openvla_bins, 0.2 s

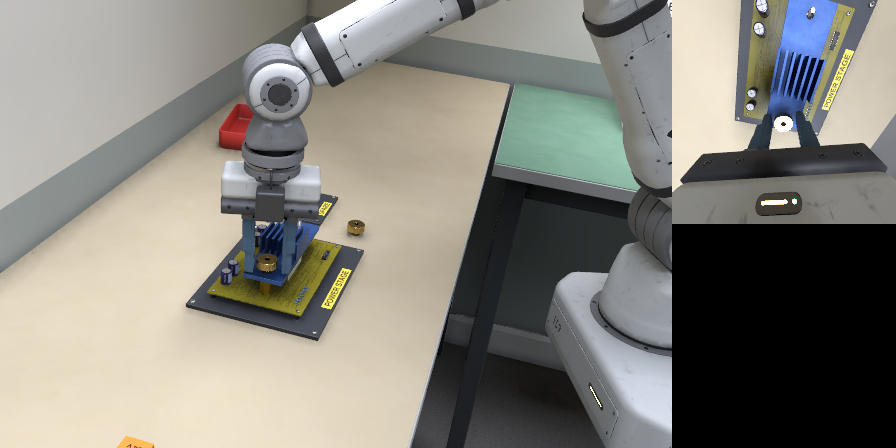R -83 45 902, -8 88 47, 100 6 7, 33. Base. Camera 540, 9 -87 -48

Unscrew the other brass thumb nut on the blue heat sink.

128 128 128 126 170 150 1 128 128 128
